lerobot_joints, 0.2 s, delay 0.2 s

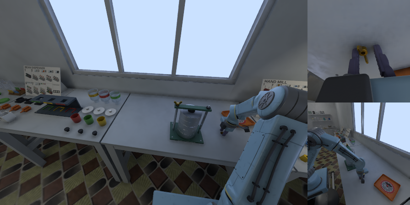R joints 33 35 10 104 -21 50 -120, 515 -218 15, 0 1 -100, 100 -3 0, 30. Torso joints 379. Camera 27 195 601, 79 10 -60, 12 -99 0
{"j1.pos": 32.7, "j2.pos": 34.8, "j3.pos": 9.7, "j4.pos": 103.7, "j5.pos": -20.5, "j6.pos": 49.6, "j7.pos": -120.4, "grip.pos": 42, "t1.pos": 378.7}

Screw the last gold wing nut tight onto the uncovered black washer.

{"j1.pos": 32.7, "j2.pos": 34.8, "j3.pos": 9.7, "j4.pos": 103.7, "j5.pos": -20.5, "j6.pos": 49.5, "j7.pos": -120.4, "grip.pos": 0, "t1.pos": 378.7}
